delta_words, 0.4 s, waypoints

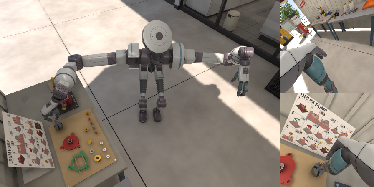R -627 1087 711, -4 100 -3, -92 -4 -39, 8, tips 22 38 153, 23 79 155, 9 54 93. L 706 970 909, 0 100 0, -2 0 100, 119, tips 21 14 152, 30 -130 154, 6 -130 154. Base. Camera 1230, 0 75 66, 100 0 0

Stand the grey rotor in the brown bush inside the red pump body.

R down 14 away 1 tipaway 0 close 1t500500500i501500500m499500500 L right 0 B500500500
